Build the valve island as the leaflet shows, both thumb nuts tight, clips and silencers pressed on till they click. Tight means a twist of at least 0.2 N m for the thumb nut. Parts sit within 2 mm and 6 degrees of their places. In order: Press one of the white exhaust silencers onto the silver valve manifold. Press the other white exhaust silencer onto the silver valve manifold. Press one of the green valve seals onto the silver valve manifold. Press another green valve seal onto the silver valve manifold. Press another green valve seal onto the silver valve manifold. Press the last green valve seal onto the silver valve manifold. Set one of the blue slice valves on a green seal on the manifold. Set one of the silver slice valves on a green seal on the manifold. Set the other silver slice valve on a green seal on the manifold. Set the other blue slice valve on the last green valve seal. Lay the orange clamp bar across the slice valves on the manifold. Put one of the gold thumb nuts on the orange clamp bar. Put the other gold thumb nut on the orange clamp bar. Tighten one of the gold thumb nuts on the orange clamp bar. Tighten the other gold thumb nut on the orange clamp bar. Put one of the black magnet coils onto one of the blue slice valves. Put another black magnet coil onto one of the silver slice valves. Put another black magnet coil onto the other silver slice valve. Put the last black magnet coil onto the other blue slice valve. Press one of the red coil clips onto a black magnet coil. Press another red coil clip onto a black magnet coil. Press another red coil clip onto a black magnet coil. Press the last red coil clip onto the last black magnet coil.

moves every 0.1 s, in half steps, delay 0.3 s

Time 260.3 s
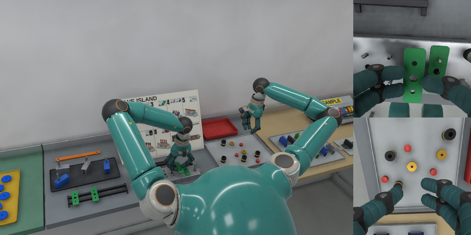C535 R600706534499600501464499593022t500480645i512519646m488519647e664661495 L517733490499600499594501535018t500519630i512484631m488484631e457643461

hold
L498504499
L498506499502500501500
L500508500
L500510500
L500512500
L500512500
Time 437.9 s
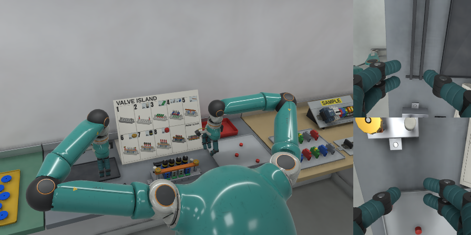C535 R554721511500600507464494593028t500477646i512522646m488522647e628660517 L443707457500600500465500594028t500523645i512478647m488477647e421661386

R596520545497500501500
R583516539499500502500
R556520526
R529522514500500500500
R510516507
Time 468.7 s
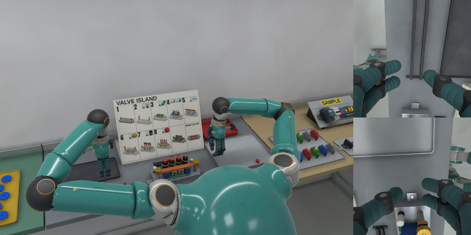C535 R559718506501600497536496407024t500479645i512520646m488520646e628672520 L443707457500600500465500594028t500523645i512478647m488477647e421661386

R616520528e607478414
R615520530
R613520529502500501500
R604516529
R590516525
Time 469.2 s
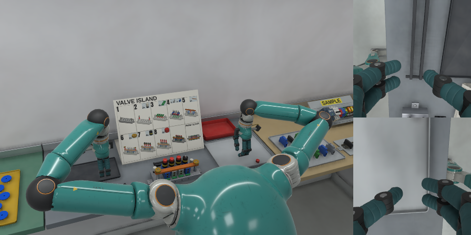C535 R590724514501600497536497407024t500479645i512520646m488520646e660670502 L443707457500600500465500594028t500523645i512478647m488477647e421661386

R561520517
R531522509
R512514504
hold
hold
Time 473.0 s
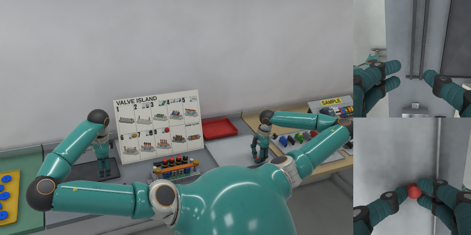C535 R613740522500600498536498407010t500487645i512514646m488514646e674665483 L443707457500600500465500594028t500523645i512478647m488477647e421661386

R500482500i500491497
R500494500
hold
hold
R482496496
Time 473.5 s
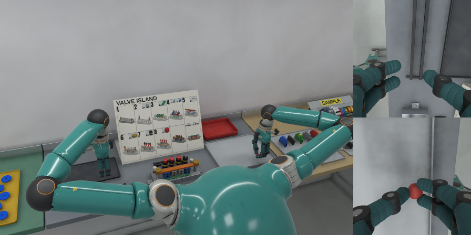C535 R613733522500600498536498407008t500489644i512514646m488513646e675663482 L443707457500600500465500594028t500523645i512478647m488477647e421661386

R461492489501500498500
R433486482499500497500
R410480478e455532574
R395476473e439530584
R388474469e421526588
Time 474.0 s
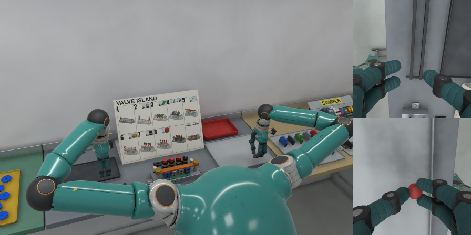C535 R607732520500600498536498407008t500489644i512513646m488513646e674665485 L443707457500600500465500594028t500523645i512478647m488477647e421661386

R385474470498500499500
R385476470
R384476469
R384474469e378502558
R385474470498500499500e373492544
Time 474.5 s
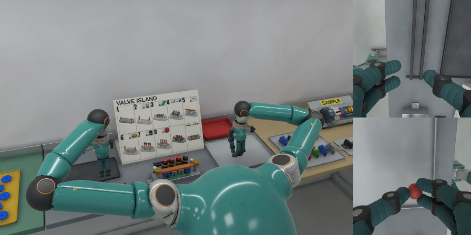C535 R578725512501600496536496407007t500489644i512513646m488513646e655673507 L443707457500600500465500594028t500523645i512478647m488477647e421661386

R385474470e372490533
R384474469e374488520
R385474470e376484508
R395476473500500500500e387484498
R410480475e406486492
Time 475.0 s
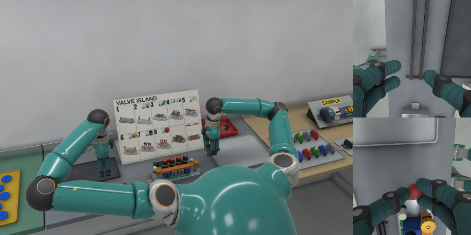C535 R547718504503600495535495407007t500489644i512513646m488513646e621673522 L443707457500600500465500594028t500523645i512478647m488477647e421661386

R437492482499500502500
R464506491
R484508497
hold
hold
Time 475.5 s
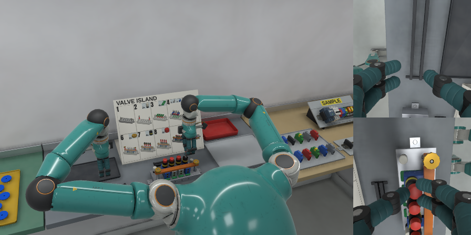C535 R524714497503600495535494407007t500489644i512513646m488513646e594670521 L443707457500600500465500594028t500523645i512478647m488477647e421661386

hold
R502504501
R502506501498500499500
R502508501
R500510500
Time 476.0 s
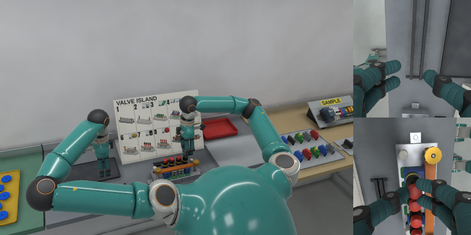C535 R522714497503600495535494407007t500489644i512513646m488513646e592671521 L443707457500600500465500594028t500523645i512478647m488477647e421661386

R500512500
R500514500
R500514500
R500514500t500508497i500493497m500491496
hold
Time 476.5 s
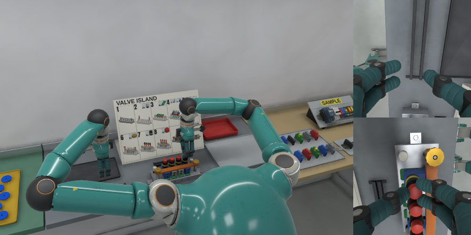C535 R523717497503600494535493407007t500489644i512513646m488513646e592672521 L443707457500600500465500594028t500523645i512478647m488477647e421661386

hold
hold
R500500500
R500494500
R500494500
hold
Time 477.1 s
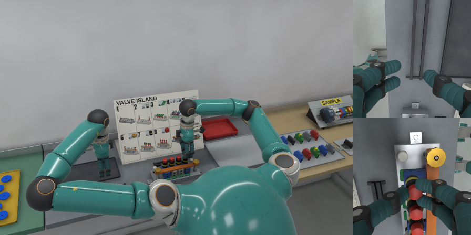C535 R523718497503600494535493407007t500489644i512512645m488513645e592673521 L443707457500600500465500594028t500523645i512478647m488477647e421661386

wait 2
R499498502t500505498i500497499m500496499
R499500502t500501500i500499500m500499500
Rt500498500i500501500m500501500
Rt500497500i500502500m500502500
Rt500496499i500504499m500503499
R500496500t500497500m500503499
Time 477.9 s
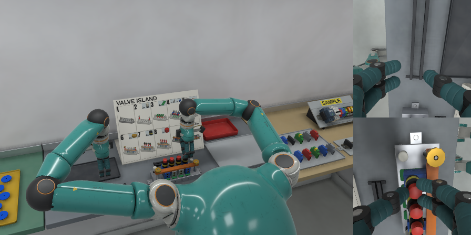C535 R523718497503600494535493407009t500488645i512513646m488514646e592673521 L443707457500600500465500594028t500523645i512478647m488477647e421661386

R504478500
R515458501t500497500i500501500m500501500e514472498
R548448502502500501500t500497500i500501501m500500501e553444497
R581448502504500502500m500500501e586444498
R606452503505500503500i500501501m500501501e609464496
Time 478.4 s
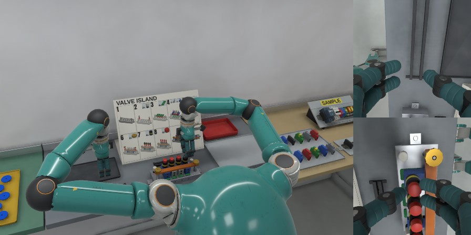C535 R523715497503600494535493407017t500483645i512517645m488518645e592672521 L443707457500600500465500594028t500523645i512478647m488477647e421661386

R617458507505500503500t500499501e621480490
R613462507505500503500e618484482
R601468503504500502500e604488475
R575476501503500499500
R548486502501500498500
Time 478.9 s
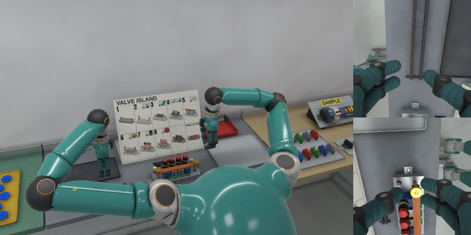C535 R548702498500600499535499406021t500480645i512519646m488519646e615661520 L443707457500600500465500594028t500523645i512478647m488477647e421661386

R521490502
hold
hold
hold
hold
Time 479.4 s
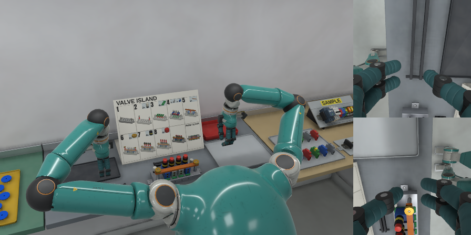C535 R562697499499600500536501407022t500480646i512519646m488519647e634659515 L443707457500600500465500594028t500523645i512478647m488477647e421661386

hold
hold
hold
hold
hold
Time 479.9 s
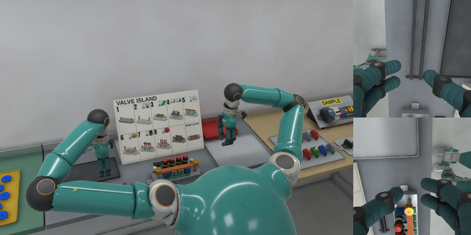C535 R562697499499600500536501407022t500480646i512519646m488519647e633659515 L443707457500600500465500594028t500523645i512478647m488477647e421661386

hold
hold
hold
hold
hold
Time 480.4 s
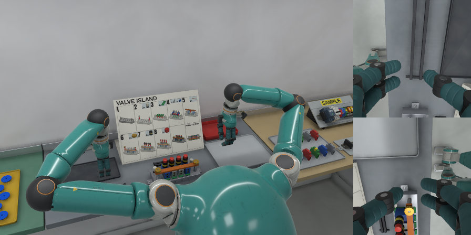C535 R562697499499600500535501407022t500480646i512519646m488519647e633659515 L443707457500600500465500594028t500523645i512478647m488477647e421661386

done
